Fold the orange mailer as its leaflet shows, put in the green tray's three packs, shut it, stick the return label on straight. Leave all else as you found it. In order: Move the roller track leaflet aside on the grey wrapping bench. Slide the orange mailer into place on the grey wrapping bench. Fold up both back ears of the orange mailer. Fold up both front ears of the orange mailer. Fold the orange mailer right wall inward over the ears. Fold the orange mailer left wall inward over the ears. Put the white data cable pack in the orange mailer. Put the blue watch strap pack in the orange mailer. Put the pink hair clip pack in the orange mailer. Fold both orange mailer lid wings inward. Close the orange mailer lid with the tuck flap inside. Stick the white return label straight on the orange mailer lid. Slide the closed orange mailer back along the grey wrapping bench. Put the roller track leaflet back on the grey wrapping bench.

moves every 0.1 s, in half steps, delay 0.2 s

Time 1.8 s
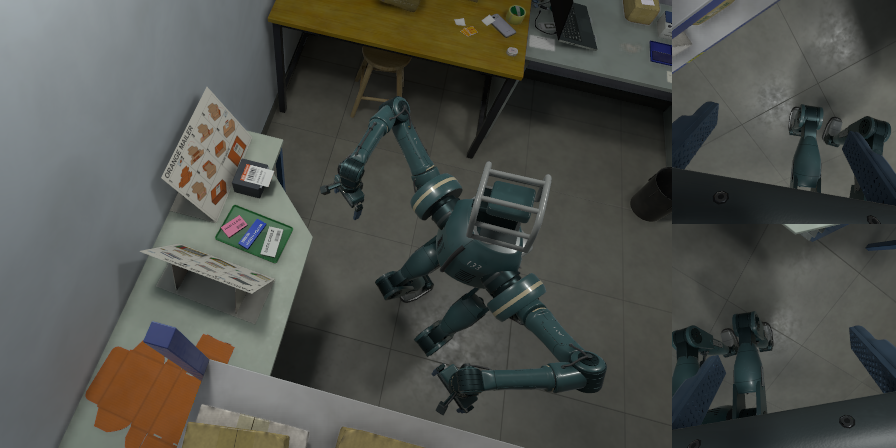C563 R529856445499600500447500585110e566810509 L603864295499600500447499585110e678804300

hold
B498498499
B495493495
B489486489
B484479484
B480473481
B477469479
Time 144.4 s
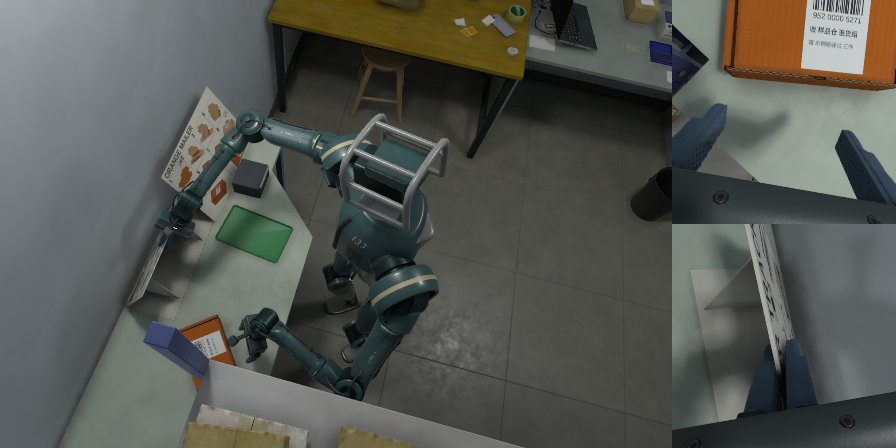C563 R378863405446576464416450521003e452799481 L449886330464593488470501595096e530843294

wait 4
R500498500
hold
hold
R502490499
R502480499
R503468492
R507464484
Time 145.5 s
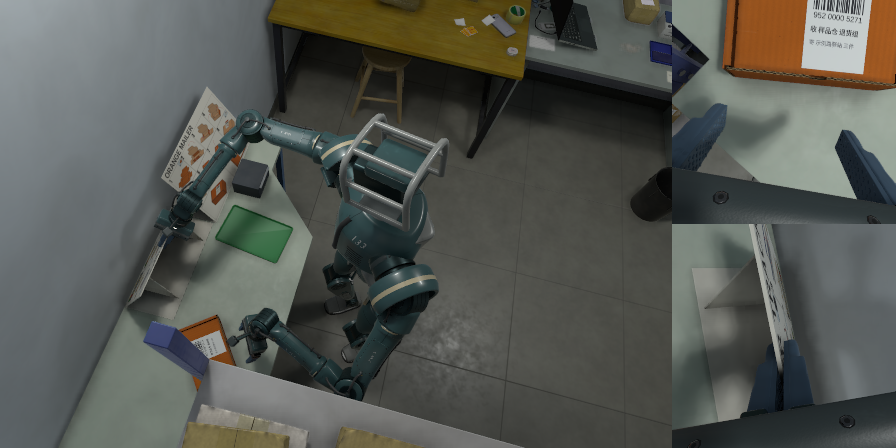C563 R378862405447577465415451521003e451799481 L449886330464593488470501595096e530843294

R516468470501502502500
R525478458501504502500
R518490469
hold
hold
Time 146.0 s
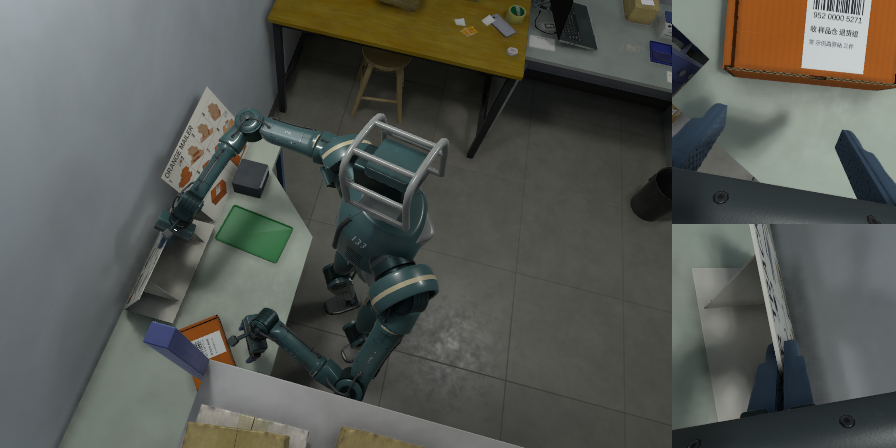C563 R381855399446577466416450522003e451796479 L449886330464593488470501595096e530843294

hold
L500500500
R510500494500506500500
R525500482500520500500
R538498470500530500500e488494468
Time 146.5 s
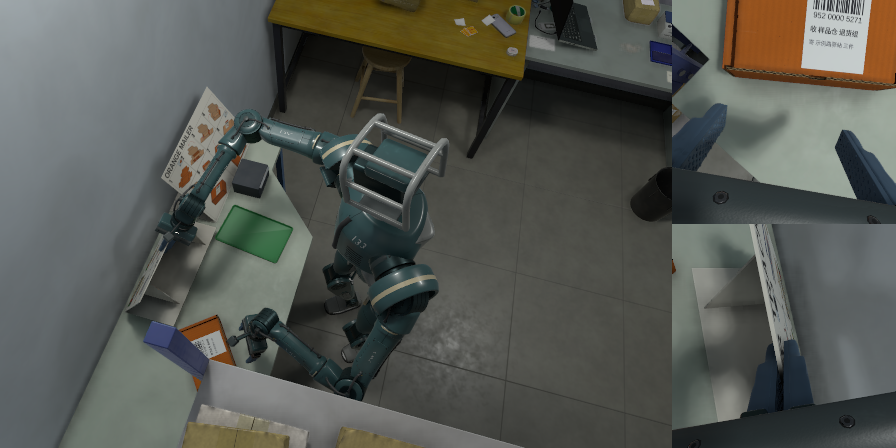C563 R382854397446577466416450522003e450796479 L449886330464593488470501595096e530843294

R539498468501532502500e488498464
R539498468501530502500e488504458
R538500470498530501500e489502459
R536500476498530501500e489506455
R531496480500532500500e491508454
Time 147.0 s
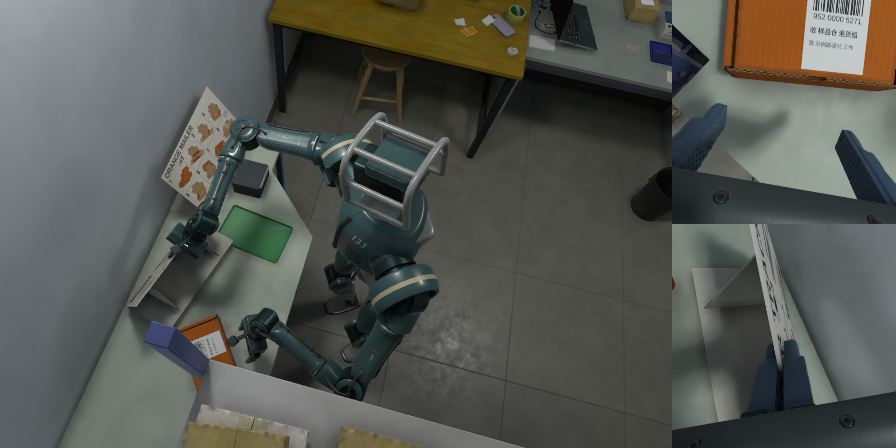C563 R392854390438577483426450545003e447796468 L449886330464593488470501595096e530843295

R529496480500532500500e492506452
R528500485500530500500e493504455
R527498485501530502500e495500455
R523498487501530502500
R521500488500530500500
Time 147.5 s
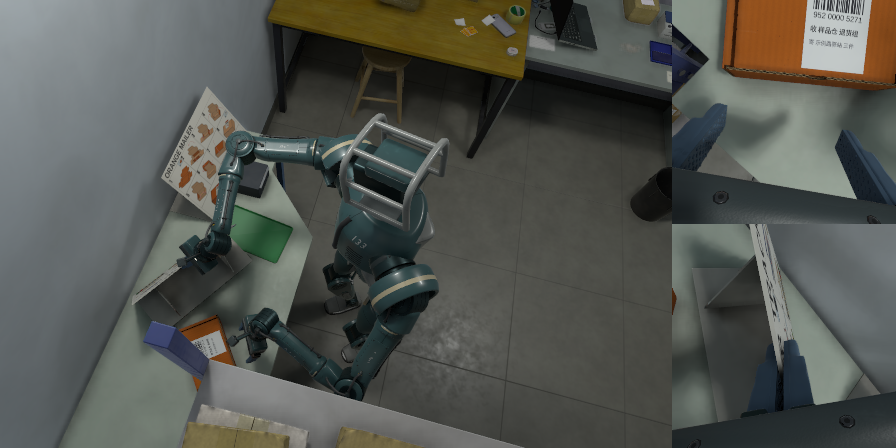C563 R399854385436577500441451563003e446798458 L449886330464593488470501595096e530843294

R520502490500530500500
R517500494500530500500
R515500494500532500500
R513498495500532500500
R511498496502530499500
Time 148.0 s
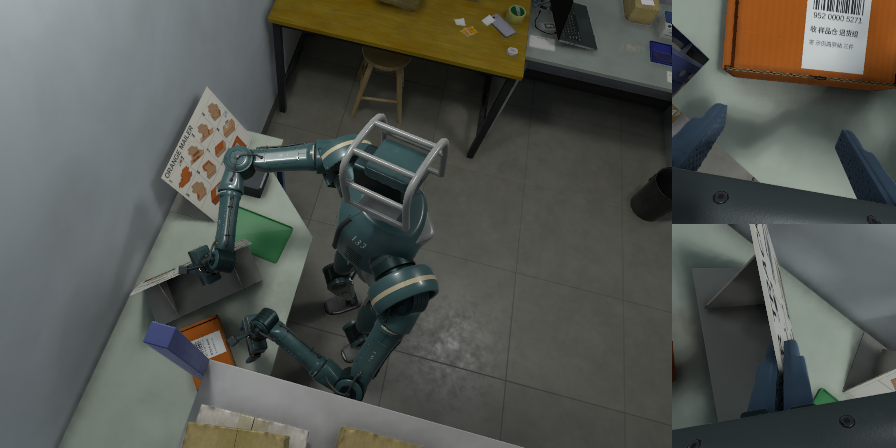C563 R405854382438577518462450578003e446800446 L449886330464593488470501595096e530843294

R508498499503530501500
R508500499501530502500
R508500499500530500500
R507500502500532500500
R503498503500532500500
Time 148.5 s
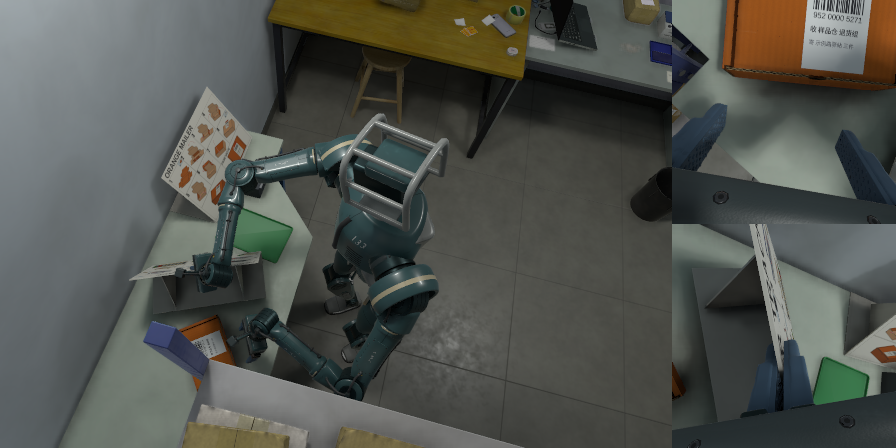C563 R407854382447576536487450586003e447802435 L449886330464593488470501595096e530843294

R503498503500530500500e507498469
R504500505503530501500
R504502505503530501500
R504510505502528499500e510496470
R504518505500522500500e507496478
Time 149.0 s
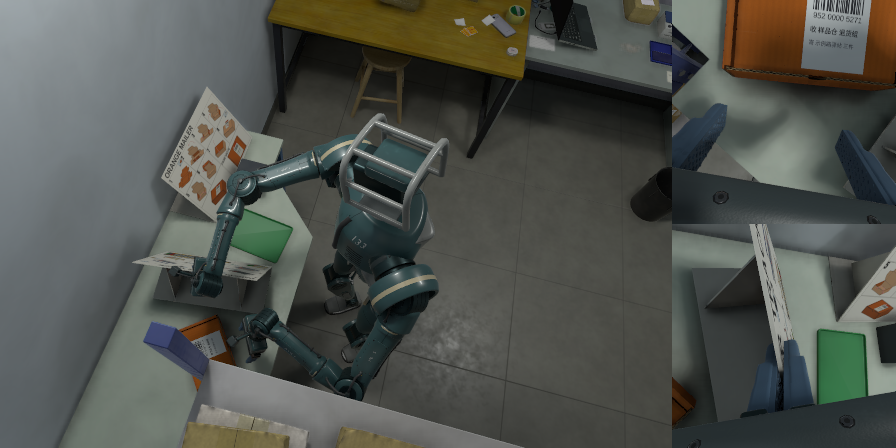C563 R408855383462576552516450585003e450804425 L449886330464593488470501595096e530843294

R501522504500514500500e506506483
R501528502500506500500e506516487
R500526500e505514496
R502520499e502508495
R500510500
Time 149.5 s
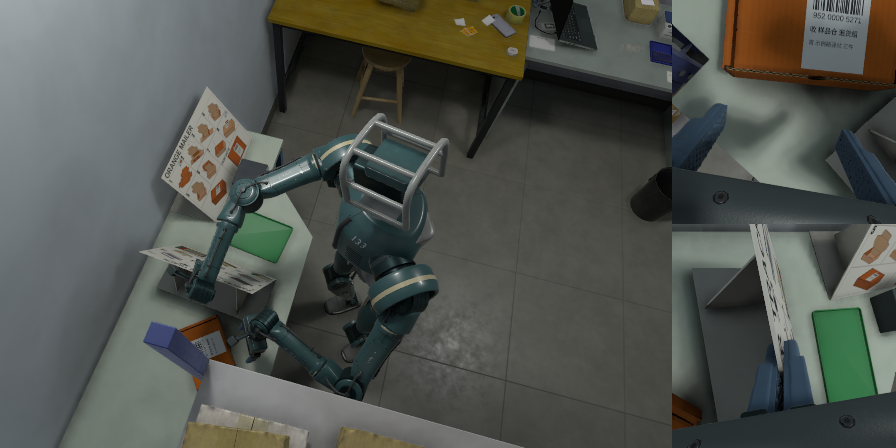C563 R409860384470577557529451582003e452805422 L449886330464593488470501595096e530843294

hold
hold
hold
R500502500499502498523
hold
hold
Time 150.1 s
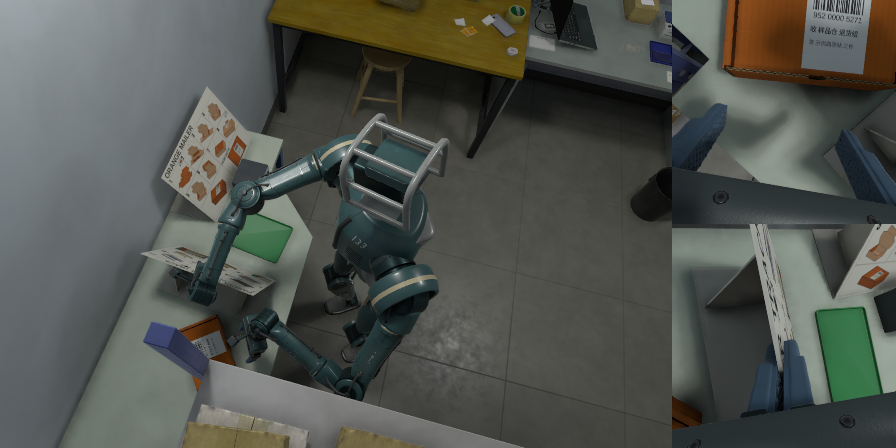C563 R409863384469576557529450582003e452806421 L449886330464593488470501595096e530843294

hold
hold
hold
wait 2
R498488494
R494466483
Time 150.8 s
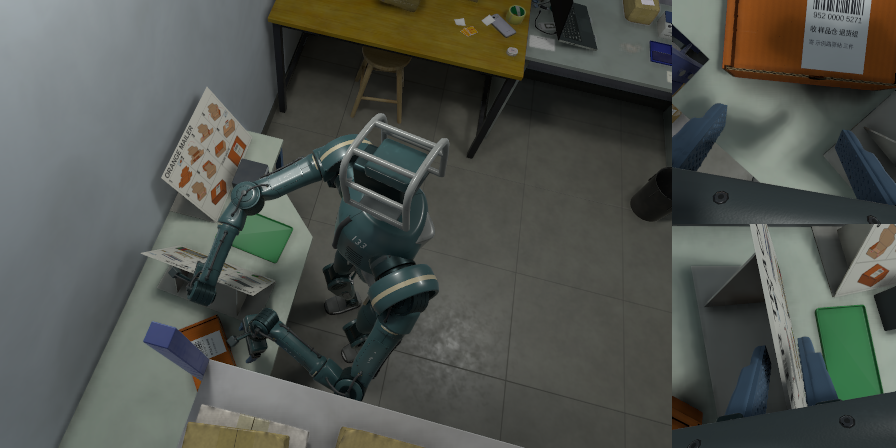C563 R409863384470577557529450582026e452806421 L449886330464593488470501595096e530843294

R492448473
R490444469
R502446484496498501540
R524450508491498504540e474464551
R543456533485500506540e462450585
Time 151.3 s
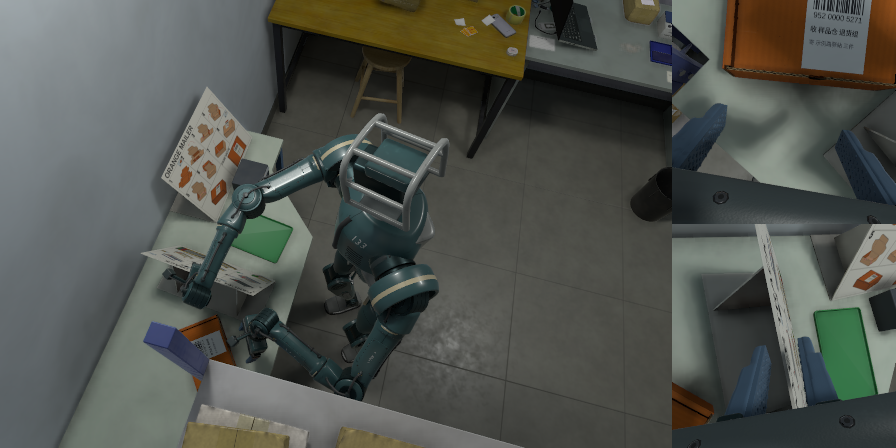C563 R407853379470577557529450582026e454801415 L449886330464593488470501595096e530843294

R555464549482500509540e466442601 Le499498498
R565470557480500510500e475438602
R571472561479502508500e488430601
R573470562479502506500e500422594
R574470564479502506500e509428591
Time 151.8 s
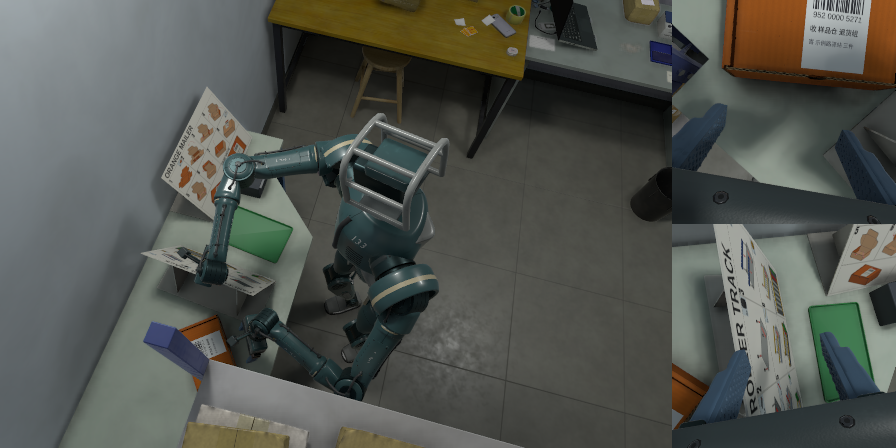C563 R419842387464582545531464588067e447788436 L449886330464593488470501595096e530843294

R563476553481502507500e511454577
R535488529
hold
hold
hold
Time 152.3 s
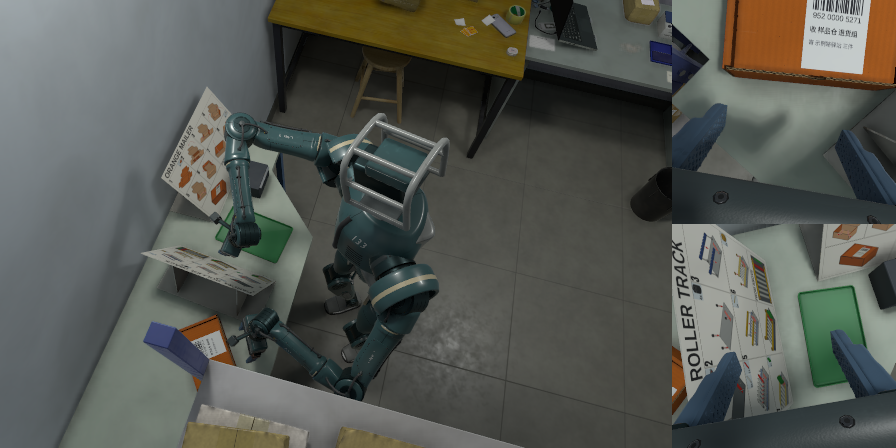C563 R435835401459586531533482593080e448773457 L449885330464593488470501595096e530843294

hold
hold
hold
hold
hold
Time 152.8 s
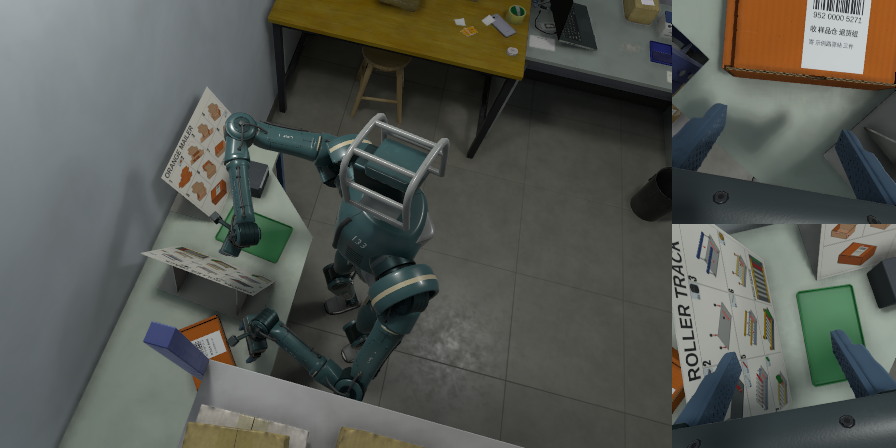C563 R435836401460586532533481592080e448774457 L449886330464593488470501595096e530843294

hold
hold
hold
hold
hold
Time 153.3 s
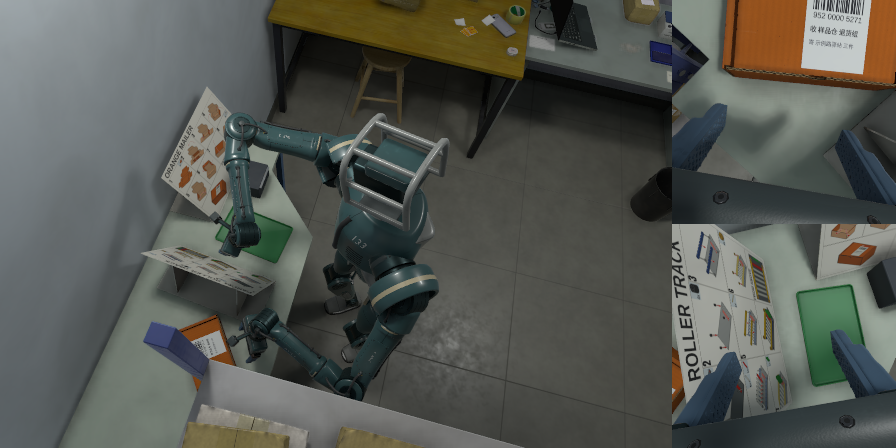C563 R435836401460586532533481592080e448774457 L449886330464593488470501595096e530843294

done
